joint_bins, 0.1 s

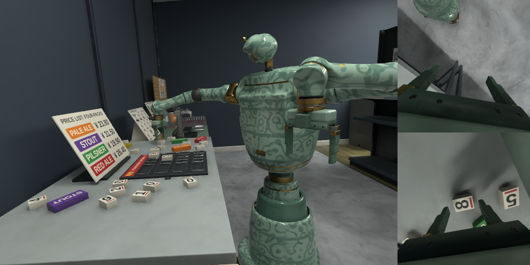R joints -45 95 37 61 128 -91 -120, 368 -703 899, 0 0 -100, -86 -50 0, 68. L joints 116 80 -99 119 135 -116 78, 401 387 1003, 0 -1 -100, 0 100 -1, 110. Torso joints 284. Base. Camera 968 714 1188, -54 -83 -18, -83 55 -7

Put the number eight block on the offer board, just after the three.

126 129 127 128 129 130 126 157 128 128 128 128 128 128 128 255 128 128 128 128
